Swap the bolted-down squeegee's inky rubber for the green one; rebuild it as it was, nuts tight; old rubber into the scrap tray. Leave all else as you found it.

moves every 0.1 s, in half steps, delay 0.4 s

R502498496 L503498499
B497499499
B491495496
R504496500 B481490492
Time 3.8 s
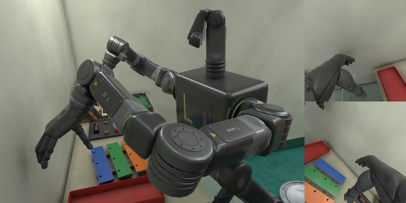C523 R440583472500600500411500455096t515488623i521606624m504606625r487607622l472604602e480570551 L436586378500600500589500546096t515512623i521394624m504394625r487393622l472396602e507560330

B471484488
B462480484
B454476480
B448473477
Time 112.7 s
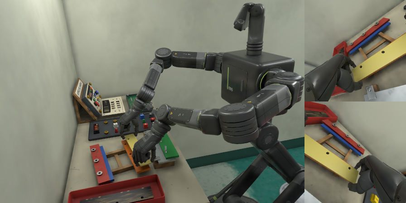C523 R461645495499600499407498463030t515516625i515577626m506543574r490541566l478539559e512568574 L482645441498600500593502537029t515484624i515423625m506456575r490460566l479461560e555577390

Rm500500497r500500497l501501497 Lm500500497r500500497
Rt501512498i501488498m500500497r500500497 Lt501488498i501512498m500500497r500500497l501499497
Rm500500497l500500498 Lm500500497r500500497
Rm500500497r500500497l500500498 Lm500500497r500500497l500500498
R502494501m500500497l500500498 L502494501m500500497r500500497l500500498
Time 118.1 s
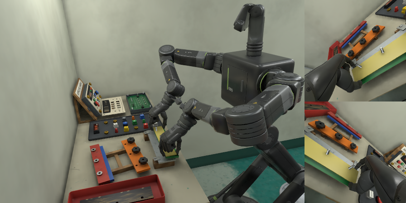C523 R497644510498600499402498479028t515517624i515575625m506545563r490543556l478542551e518566589 L509644454498600500598502521027t515482624i515424625m506455563r490457556l478458550e558577386

R500498500500502500500t500499500i500501500 L503500499500502500500t500501500i500499500
Ri500501500 Li500499500
R503498499502504501500t500498500i500502500 L503498499499504502500t500502500i500499500
R503492499t500498500i500502500 L502492501t500503500i500498500
R503464499t500495500i500504500e504476502 L502470501t500505500i500496500m500500502r500501502l500501501e502478496
R495436497t500496500m500499503r500499502l500499501e511460510 L496444498t500505500m500501506r500503503l501503503e505460494
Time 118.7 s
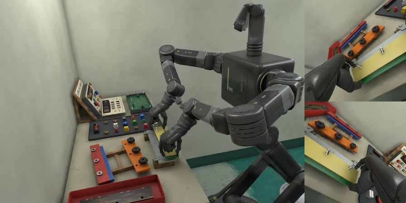C523 R497644510498600499402498480030t515516624i515577625m506545563r490543556l478542551e518566589 L509644454499600500598501520029t515483624i515422625m506455563r490457556l478458550e558577385

R467430486500498500500m500500506r500500504l501497503e507454499 L475432488500498500500t500503500m500502507r500502506l500501504
R434446472500494500500i500501500m500500506r500499504l500499504e498470486 L449440477500496500500m500501507r500501504l501502504
R402468458500492500500m500500506r500497504l500499503e487482467 L419464466501492498500m500500506r500500503l501501505
R389486454501492498500m500499505r500498504l501499505e480494454 L402484458501492498500r500500502
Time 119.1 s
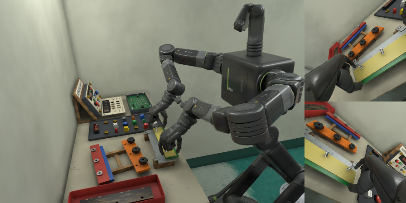C523 R497641510498600500402498481035t514513624i515580625m506545563r490543556l478542551e518565588 L509641454498600499598502519034t515487624i515419625m506455564r490458557l478459551e559576385

R385496452500492500500m500499504r500498504e476506445 L397498455501490498500r500500502l500500503
R387498453500490500500r500500502l501500504e477508444 L400498455500490500500r500500502
R388498455500490500500r500500502l500500502e476514437 L401498457499490502500r500500502
R386498455500490500500e477520430 L401496457499492502500r500500502l500500501
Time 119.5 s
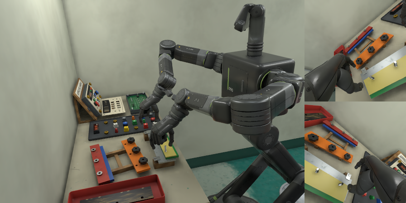C523 R483632504498600500403499478037t515511624i515582625m506544571r490540561l478540555e518559586 L498632449499600500597501522036t515489624i515418625m506457573r490460562l479461557e560569385

R387500453499492502500r500500502e476528423 L399498456499492502500
R387500453499492502500m500501501e480532414 L399498456502490501500
R391498455499492502500e482540406 L402498458502490501500
R396500457500492500500e489546396 L409502459500492500500
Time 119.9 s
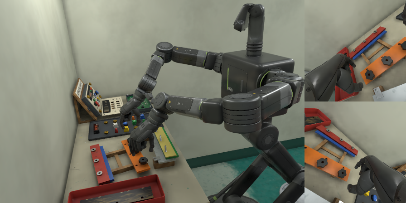C523 R461631495500600501404500472037t515511624i515582625m506543574r490540565l479539559e513559574 L478632440500600499596500528036t515489624i515418625m506457574r490460565l479461559e556569388

R417520465500494500500 L428520469499494502500
R441542475499494502500 L450538480499494502500
R470542489 L476538490
R488522496
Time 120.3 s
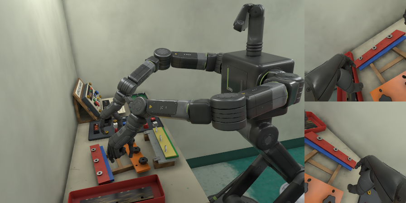C523 R439631485500600500406500466037t515511624i515582625m506544574r490540566l478539560e509565558 L458632431501600501594499534036t515489624i515418625m506457574r490460566l478461560e549571396

hold
hold
hold
hold
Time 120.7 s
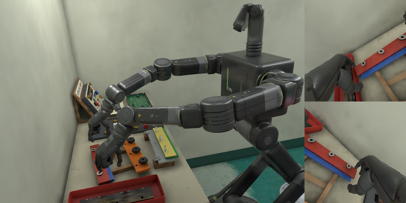C523 R428638481501600500407501463037t515511624i515582625m506544575r490540566l478539560e509575543 L449638427501600500593499537036t515489624i515418625m506457574r490460566l478461560e544576404

hold
R504500502 L502500501
L502498501
hold
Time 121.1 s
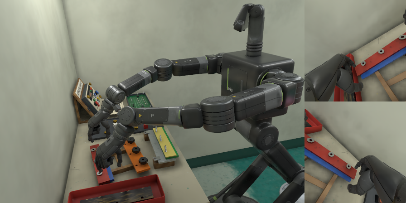C523 R428638481500600500407500463037t515511624i515582625m506544575r490540566l478539560e509576542 L449638427500600500593500537036t515489624i515418625m506457574r490460566l478461560e544577404

hold
B502500500
L502498501 B510500500
B519500500
B521500500
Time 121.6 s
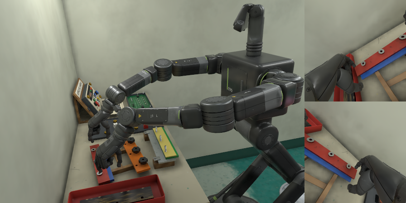C523 R428638481500600500407500463037t515511624i515582625m506544575r490540566l478539560e509576542 L449638427500600500593500537036t515489624i515418625m506457574r490460566l478461560e544577404

B514500500
hold
hold
hold
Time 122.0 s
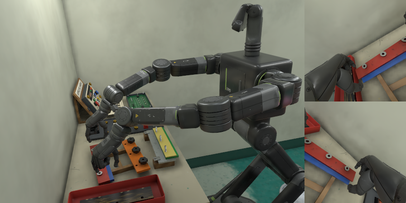C523 R424638480500600500407500463037t515511624i515582625m506544575r490540566l478539560e506576541 L445638426500600500593500537036t515489624i515418625m506457574r490460566l478461560e540577404

hold
hold
hold
hold
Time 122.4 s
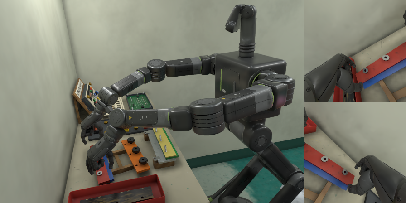C523 R421638479500600500407500463037t515511624i515582625m506544575r490540566l478539560e502575541 L442638426500600500593500537036t515489624i515418625m506457574r490460566l478461560e537576402

hold
hold
hold
R504524502t501501500i500499500 L503524499t500499500i500501500
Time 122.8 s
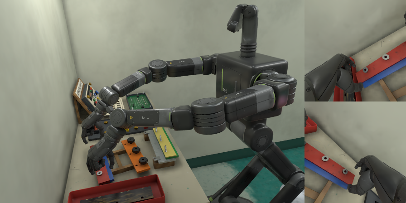C523 R421639479500600500407500463037t515511624i515582625m506544575r490540566l478539560e502576540 L441639425500600500593500537036t515489624i515418625m506457574r490460566l478461560e537577403

R502548501t501503500i500497500 L500550500500502500500t500497500i500503500
R503556499t500508500i500493500m500500498r500501498l500500499 L500558500t500492500i501507500m500500499r500500499l501500499
R503540499t500501500i500499500m500499500r500501500l501500500 L500540500t500499500i500501500m500500501r500500501l501500500
R504520500t500500501 L503520499t500501500m500500501r500500501
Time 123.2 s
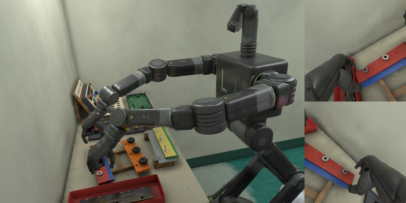C523 R421639479500600500407500463037t515511624i515582625m506544575r490540566l478539560e502577540 L442639425500600500593500537036t515489624i515418625m506457574r490460566l478461560e537577403

R505506503t500498500m500500501r500500501 Lt500502500
Rt500499500
hold
R502498501
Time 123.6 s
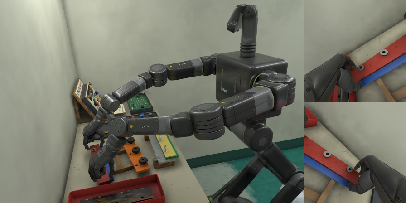C523 R421648479500600500407500463031t515515624i515578625m506543574r490541566l479539559e503582538 L441648425500600500593500536030t515485624i515422625m506457574r490460566l479461559e537582404

hold
Lt499501500
Rt500505500i500495500 Lt500495500i500505500
hold
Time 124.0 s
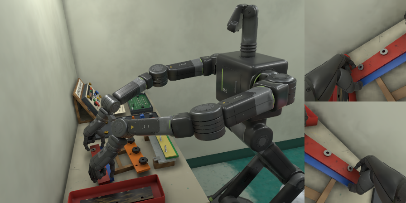C523 R421648479500600500407500463033t515514624i515579625m506544575r490540566l479539560e503582538 L442648425500600500593500536032t515486624i515420625m506457575r490460566l479461560e537583404

Rt500505500i500495500 Li500505500
Rt500504500i499500500 Lt500496500i500501500
Rt500504500i500501500 Lt500496500
Rt500501500i500498500 Lt500496500i500499500
Rt501505499i501492499m500500499r500500499l500500499 Lt500499500
